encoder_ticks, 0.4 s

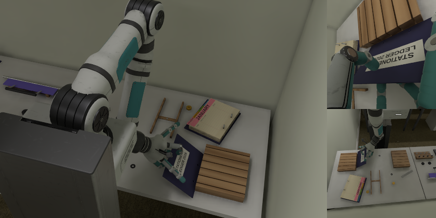R joints 10 68 141 -144 73 42, 343 -194 84, 42 -65 -64, -3 69 -72, 25, tips 0 -20 133, 113 -37 129, 12 17 133, -12 17 133, -113 -37 129. Torso joints 836. Base. Camera -487 -351 1135, 70 18 -69, 27 -96 2
2163,2827,3649,413,2874,2530,25,0,-20,133,113,-37,129,12,17,133,-12,17,133,-113,-37,129,836,0,0,2048

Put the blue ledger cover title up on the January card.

2150,2838,3642,422,2874,2538,10,0,-12,133,113,-37,129,8,10,133,-7,10,133,-113,-37,129,836,0,0,2048
